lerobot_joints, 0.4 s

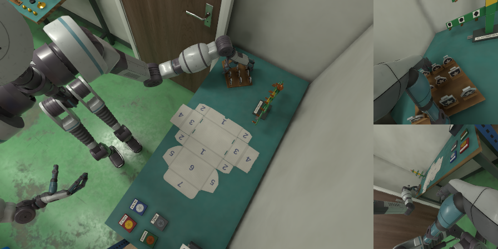R joints -6 80 -30 120 164 -46 -38, 236 -210 85, -56 83 -3, 81 53 -26, 119, tips 21 -14 152, 30 130 154, 6 130 155. L joints 23 25 62 92 15 -77 -3, 366 891 26, 0 0 -100, -56 -83 0, 119, tips 22 27 144, 30 -145 143, 6 -144 146. Torso joints 481. Base. Camera 739 139 1183, -26 22 -94, 67 75 0
{"right_j1.pos": -6.0, "right_j2.pos": 80.1, "right_j3.pos": -30.3, "right_j4.pos": 119.9, "right_j5.pos": 163.9, "right_j6.pos": -45.9, "right_j7.pos": -38.5, "right_grip.pos": 100, "right_thumb_x.pos": 21.4, "right_thumb_y.pos": -13.6, "right_thumb_z.pos": 151.9, "right_index_x.pos": 29.9, "right_index_y.pos": 129.6, "right_index_z.pos": 153.6, "right_middle_x.pos": 5.8, "right_middle_y.pos": 130.3, "right_middle_z.pos": 154.5, "left_j1.pos": 22.5, "left_j2.pos": 25.5, "left_j3.pos": 62.0, "left_j4.pos": 92.2, "left_j5.pos": 15.0, "left_j6.pos": -77.2, "left_j7.pos": -2.5, "left_grip.pos": 100, "left_thumb_x.pos": 22.4, "left_thumb_y.pos": 27.4, "left_thumb_z.pos": 144.1, "left_index_x.pos": 30.3, "left_index_y.pos": -144.8, "left_index_z.pos": 143.3, "left_middle_x.pos": 5.7, "left_middle_y.pos": -144.2, "left_middle_z.pos": 146.0, "t1.pos": 480.9, "forward.pos": 0.0, "left.pos": 0.0, "turn_left.pos": 0.0}

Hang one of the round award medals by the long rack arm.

{"right_j1.pos": -6.0, "right_j2.pos": 80.1, "right_j3.pos": -30.3, "right_j4.pos": 119.9, "right_j5.pos": 163.9, "right_j6.pos": -45.9, "right_j7.pos": -38.5, "right_grip.pos": 100, "right_thumb_x.pos": 21.2, "right_thumb_y.pos": -13.5, "right_thumb_z.pos": 151.9, "right_index_x.pos": 30.0, "right_index_y.pos": 129.5, "right_index_z.pos": 153.6, "right_middle_x.pos": 5.7, "right_middle_y.pos": 130.2, "right_middle_z.pos": 154.5, "left_j1.pos": 22.8, "left_j2.pos": 25.5, "left_j3.pos": 62.0, "left_j4.pos": 92.5, "left_j5.pos": 14.3, "left_j6.pos": -77.7, "left_j7.pos": -1.8, "left_grip.pos": 100, "left_thumb_x.pos": 21.1, "left_thumb_y.pos": 29.0, "left_thumb_z.pos": 142.6, "left_index_x.pos": 30.3, "left_index_y.pos": -145.2, "left_index_z.pos": 143.7, "left_middle_x.pos": 5.7, "left_middle_y.pos": -145.4, "left_middle_z.pos": 144.5, "t1.pos": 480.9, "forward.pos": 0.0, "left.pos": 0.1, "turn_left.pos": 0.0}
